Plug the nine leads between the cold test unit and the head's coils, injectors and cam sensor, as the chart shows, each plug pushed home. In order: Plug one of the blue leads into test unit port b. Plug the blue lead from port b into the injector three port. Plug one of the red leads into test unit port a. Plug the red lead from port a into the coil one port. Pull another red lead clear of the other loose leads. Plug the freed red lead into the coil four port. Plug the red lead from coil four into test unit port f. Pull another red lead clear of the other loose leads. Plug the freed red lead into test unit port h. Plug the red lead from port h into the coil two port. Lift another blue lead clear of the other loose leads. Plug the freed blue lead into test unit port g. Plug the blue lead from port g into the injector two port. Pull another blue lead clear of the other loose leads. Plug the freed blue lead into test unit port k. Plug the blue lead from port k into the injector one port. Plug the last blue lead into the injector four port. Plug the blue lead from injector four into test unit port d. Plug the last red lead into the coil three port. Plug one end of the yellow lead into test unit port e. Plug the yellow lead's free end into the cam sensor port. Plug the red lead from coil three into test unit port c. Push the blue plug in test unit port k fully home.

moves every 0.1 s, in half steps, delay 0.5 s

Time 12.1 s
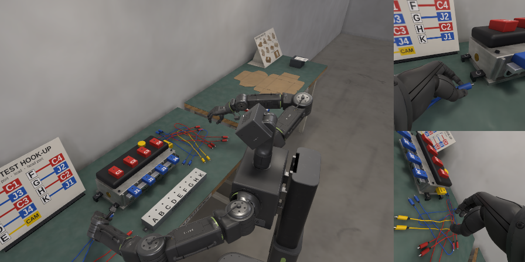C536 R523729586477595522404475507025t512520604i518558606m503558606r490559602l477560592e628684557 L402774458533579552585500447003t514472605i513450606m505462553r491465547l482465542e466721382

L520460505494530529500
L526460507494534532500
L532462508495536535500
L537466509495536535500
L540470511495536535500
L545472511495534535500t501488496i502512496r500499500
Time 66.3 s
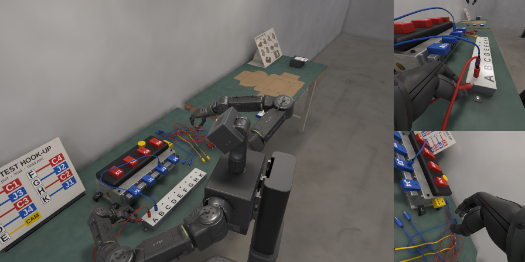C536 R499729579477595522404475507025t512520604i518558606m503558606r490559602l477560592e603684550 L432774457561579499498500400003t513472604i513450606m505462553r492465547l482465543e443726374

L494440513523508524500
L488428523528510531500
L480422532530510535500
L476422539531510538500
L473424547529510537500e490478515
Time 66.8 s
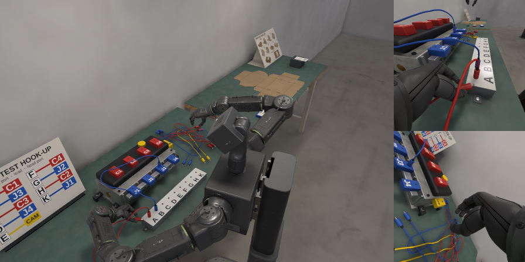C536 R499729579477595522404475507025t512520604i518558606m503558606r490559602l477560592e603684550 L432772457560580500497502400003t513472605i513450606m505462553r492464547l482465543e443725373

L471426550528508539500e487474520
L469430554527508540500t501486495i502514495
L469432558526508542500t502484494i503516494
L467436560523508543500t502482493i503518493
L467440560522506544500t502480492i504520491
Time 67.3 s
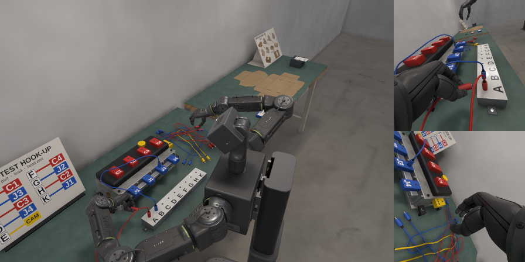C536 R499729579477595522404475507025t512520604i518558606m503558606r490559602l477560592e603684550 L428758464541590513488519403003t513472605i513450606m505462553r492464547l482465543e442721373

L466444559519506545500t502479491i504522490
L466448559518506547500t502478491i504523490
L465452560518506547500
L466456559515506547500i503523489
L466460559514504546500e490480543
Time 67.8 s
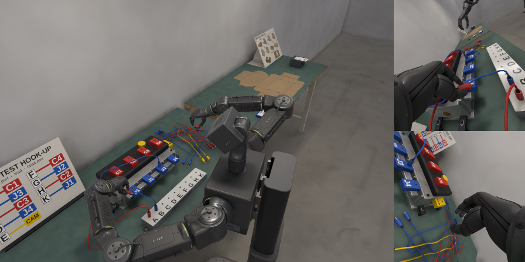C536 R499729579477595522404475507025t512520604i518558606m503558606r490559602l477560592e603684550 L422745475519595526476530408003t513471604i513450606m505462553r492464547l482465543e440718377

L470466556513504548500e491480541
Re499502502 L471472555510504549500e493482538
L472480553509504550500e495488535
L472488549506502551500
L474494545504502550500t504477490
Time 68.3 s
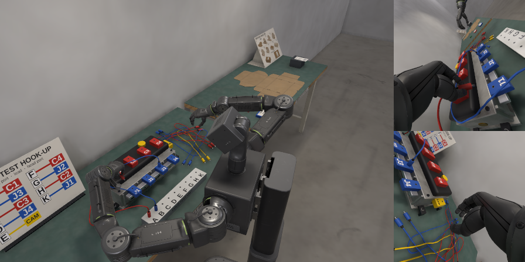C536 R499729579477595522404475507025t512520604i518558606m503558606r490559602l477560592e603684550 L412734489488591539460532414002t512471604i515451606m505462553r492464547l482465543e437714388

L478506538503502549500
L483518534501502548500
L490528524500502545500
L495534516499502539500
L499526506500502526500t504481492i502520491
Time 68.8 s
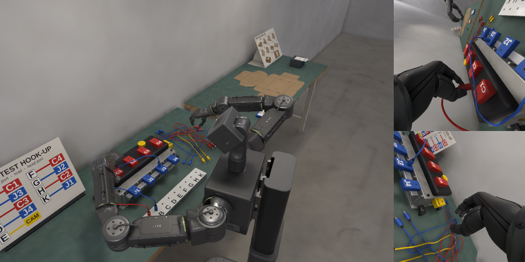C536 R499729580477595522404475507025t512520604i518558606m503558606r490559602l477560592e603684550 L405729501459579545449521417002t512471604i515451606m505462553r492464547l482465543e436711395

Lt503487496i500513495
Lt503489497i500511496
L502500497499500502500
Lt500488496
hold
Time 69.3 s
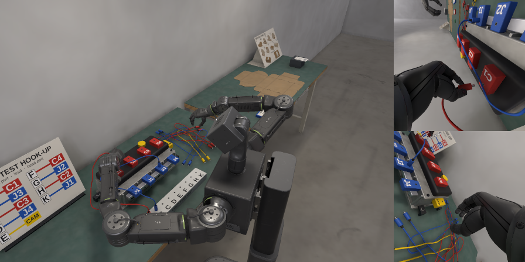C536 R499729580477595522404475507025t512520604i518558606m503558606r490559602l477560592e603684550 L402733507439564547443506418002t512471604i515451606m505462553r492464547l482465543e436712398

hold
hold
L500500496
hold
L499500494t498489496i502511496
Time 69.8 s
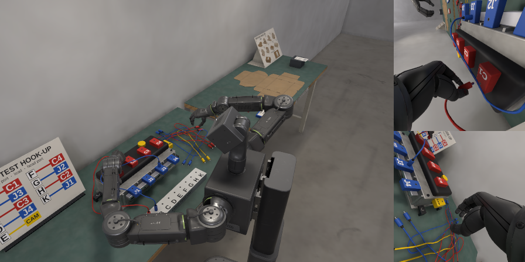C536 R499729580477595522404474507025t512520604i518558606m503558606r490559602l477560592e603684550 L401735507436561547443503418003t515472605i513451606m505462553r492464547l482465543e436712398

hold
hold
hold
hold
hold
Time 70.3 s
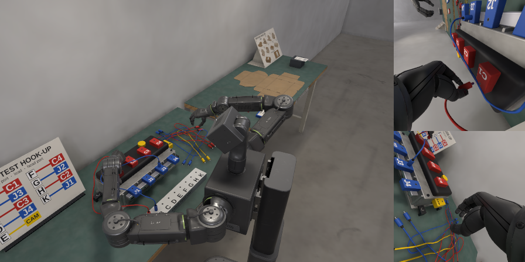C536 R499729580477595522404474507025t512520604i518558606m503558606r490559602l477560592e603684550 L401735507436561547443502418003t515472605i513451606m505462553r492464547l482465543e436712398

L500502504500498504500
L496504510500500507500
L493506515499500509500
L493506515498500511500
L494508513499500509500
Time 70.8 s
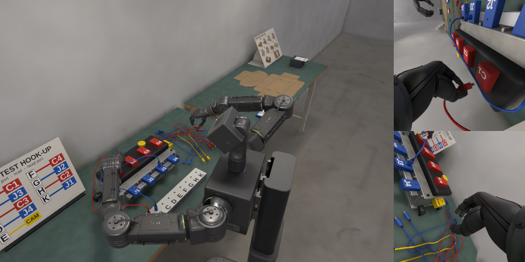C536 R499729580477595522404474507025t512520604i518558606m503558606r490559602l477560592e603684550 L401735507436561547443502418003t513472604i513451605m505462553r492464547l482465543e436713398

L496510510500500507500
L500512500
L504510493e499496497
L508506486e500496488
L510502480
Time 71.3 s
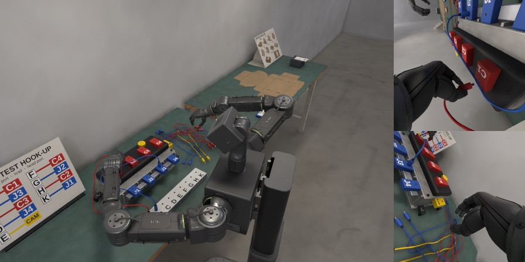C536 R499729580477595522404475507025t512520604i518558606m503558606r490559602l477560592e603684550 L400736510433558546443499418003t513472604i513451605m505462553r492464547l482465543e436713401

L513500480
L514498478
L512498477
L512498477
L514498478
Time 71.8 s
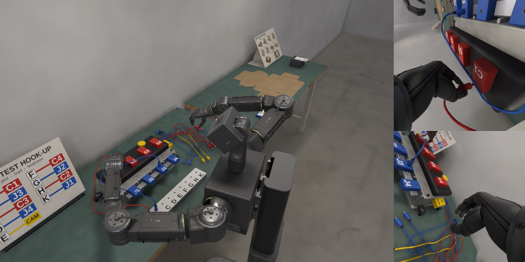C536 R499729580477595522404474507025t512520604i518558606m503558606r490559602l477560592e603684550 L400738510431556546443498418003t513472604i513450605m505462553r492464547l482465543e436713399

L514498478
L514498478
L511500479
L509498482
L507498488
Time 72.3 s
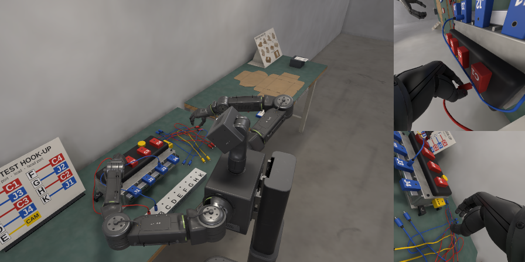C536 R499729580477595522404474507025t512520604i518558606m503558606r490559602l477560592e603684550 L402738506431556546443498418003t513472604i513450605m505462553r492464547l482465543e436713396

L502496497
L496496507
L492496514
L492496516
L491496518
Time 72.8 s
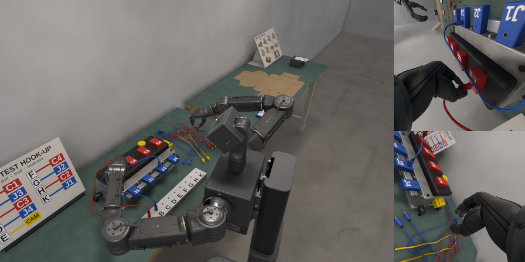C536 R499729579477595522404474507025t512520604i518558606m503558606r490559602l477560592e603684550 L404738502431556546443498418003t513472604i513450605m505462553r492464547l482465543e436713391

L491496518
L489496517
L490496515
L494496510
hold
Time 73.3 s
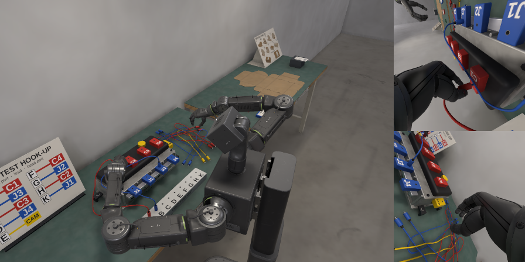C536 R499729580477595522404475507025t512520604i518558606m503558606r490559602l477560592e603684550 L403738504431556546443498418003t513472604i513450605m505462553r492464547l482465543e436713394

hold
hold
L499498497502500497500t499489497i502512496
L499500497503500495500
L499502497503500495500
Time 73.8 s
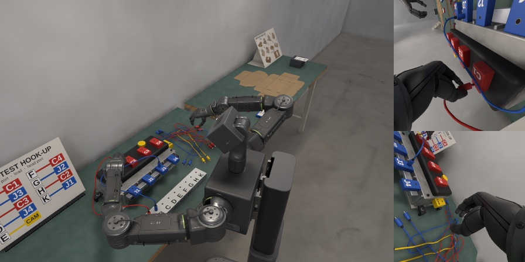C536 R499729580477595522404475507025t512520604i518558606m503558606r490559602l477560592e603684550 L401737507431556546443498418003t513472604i513450605m505462553r492464547l482465543e436713397

L500506496
L502508497
L502508497
L502508497501500498500
L501508498
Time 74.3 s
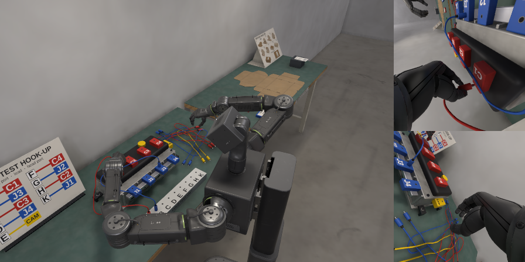C536 R499729580477595522404474507025t512520604i518558606m503558606r490559602l477560592e603684550 L401737508432557547443500418004t512472605i513451606m505462553r492464547l482465543e436713398

L499508497
L499508497501500498500t502487496i502513495
Lt503485495i502515494
Lt504483494i503517493
Lt505481494i504519492
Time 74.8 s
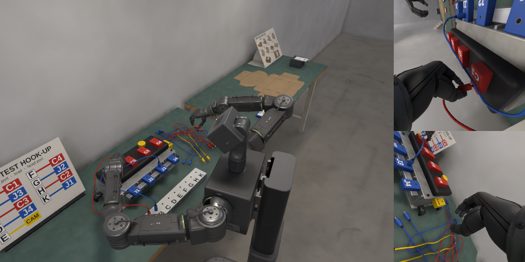C536 R499729580477595522404474507025t512520604i518558606m503558606r490559602l477560592e603684550 L401739508433557547443501418004t511472605i513451606m505462553r492464547l482465543e436714397

Lt505480492i504521490
Lt506478491i505523489
L499506497
L499504497
L499500497
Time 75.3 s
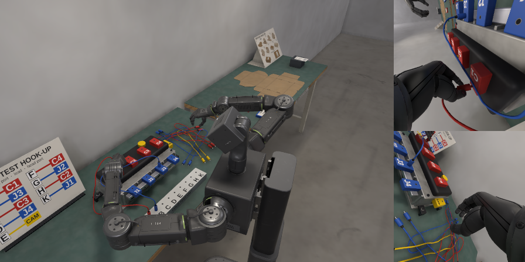C536 R499729579477595522404474507025t512520604i518558606m503558606r490559602l477560592e603684551 L401739508433557548443502418003t510471604i513451605m505462553r492464547l482465543e436715397

L501498498
L503498499
hold
L504502498
L504504498t503484494i503517493
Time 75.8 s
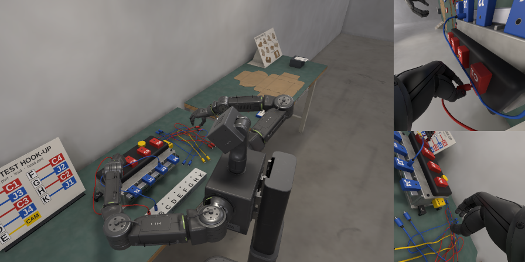C536 R499729579477595522404474507025t512520604i518558606m503558606r490559602l477560592e603684551 L401739508433557548443502418002t510471604i513451605m505462553r492464547l482465543e436715397

L502506497t503490497i502511496
L501508498t503487496i502513495
Lt504484495i503516494
Lt504482494i503518493
Lt505480493i504520492
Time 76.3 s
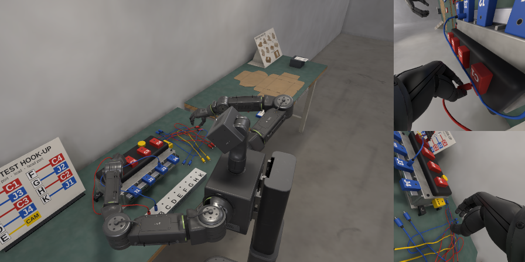C536 R499729579477595522404474507025t512520604i518558606m503558606r490559602l477560592e603684550 L401739508434558548443502418003t512472604i513451605m505462553r492464547l482465543e436715397

Lt505478491i504522490
Lt506477491i505523489
Lt506474489i505526487
L498506496t507472487i506528485
L496510495503500499500t507471486i506528484
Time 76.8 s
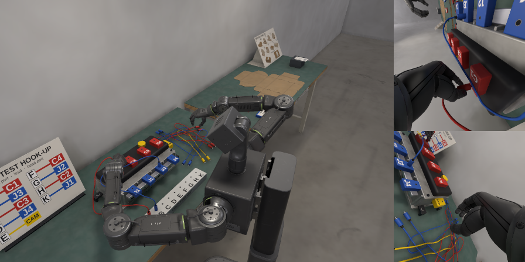C536 R499729579477595522404474507025t512520604i518558606m503558606r490559602l477560592e603684551 L401740508433558548443502418003t511472604i513451606m505462553r492464547l482465543e436715398

L497514493
L497514493
L496514495501500498500
L495514497
L495514497
L497514498
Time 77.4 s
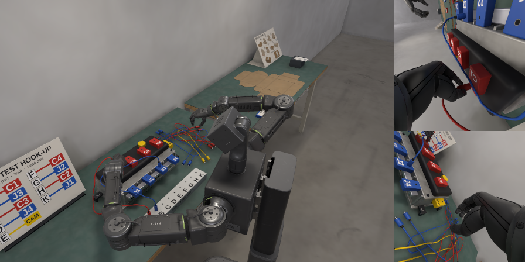C536 R499729579477595522404474507025t512520604i518558606m503558606r490559602l477560592e603684551 L401740508434557548443502418002t511471604i513451605m505462553r492464547l482465543e436715397

L498514496
L497516493t509473487
L496516491499498497500
hold
L494512494
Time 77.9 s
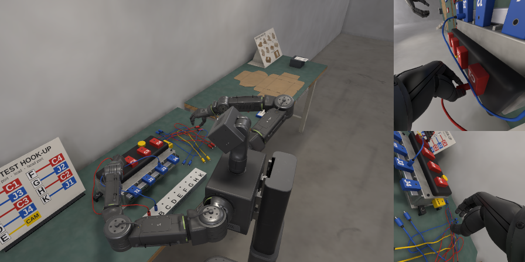C536 R500729579476595522404474507025t512520604i518558606m503558606r490559602l477560592e603684551 L401741508434557549443504418001t510470604i513450606m505462553r492464547l482465543e436717397

L494512494
L495514497500500500500
hold
hold
hold
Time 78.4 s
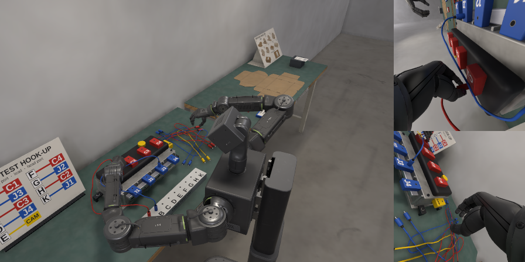C536 R499729580477595522404474507025t512520604i518558606m503558606r490559602l477560592e603684551 L401742507434557549443505418002t512470604i513450606m505462553r492464547l482465543e436717396

hold
L496514495
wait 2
L498514496
hold
Le499494502
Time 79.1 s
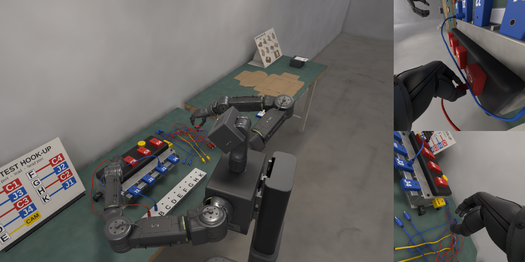C536 R500729579476595522404474507025t512520604i518558606m503558606r490559602l477560592e603684551 L401742507434556550443505418001t511470604i513450606m505462553r492464547l482465543e436718396

L499514494
hold
L498516492
L495516492t509474488
hold
L496514495t505473487
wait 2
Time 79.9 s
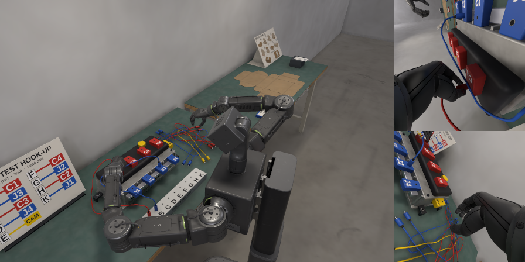C536 R500729580476595522404474507025t512520604i518558606m503558606r490559602l477560592e603684551 L401742507434556549443505418001t511470604i513450606m505462553r492464547l482465543e436717396

L498514496
L498514496
hold
L495514497
L497514498
hold
L499514497t508474487
L499514494
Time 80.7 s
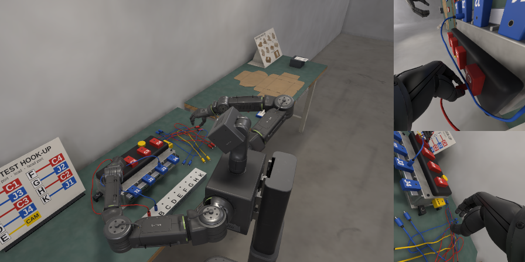C536 R500729579476595522404474507025t512520604i518558606m503558606r490559602l477560592e603684551 L401742507434556549443505418001t509469603i513449606m505462553r492464547l482465543e436717396

hold
L497514493
hold
L494516494
L496516495
Lt509474487i506531484
L498514496
hold
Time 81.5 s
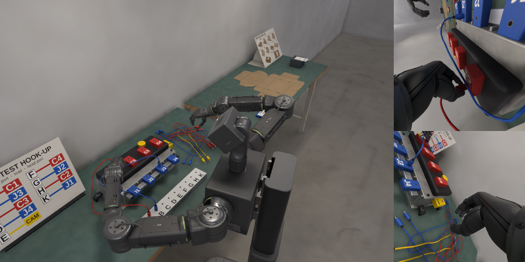C536 R500729580476595522404474507025t512520604i518558606m503558606r490559602l477560592e603684551 L401743507434556550443505418001t509469603i513449606m505462553r492464547l482465543e436717396

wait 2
Rt500499500i500502500m500500499
Rt500493502i499510502m500493495r500495498l500499500 Lt510474487
Rt500482502i497520501m501484482r501482487l503488496
Rt501475499i496525498m501480467r502477472l506475483
Rt500477497i496520496m501487466r502481461l505475468
Rt500486497i498512497m500495480r501494470l504487467
Ri499505499m501498493r500499485
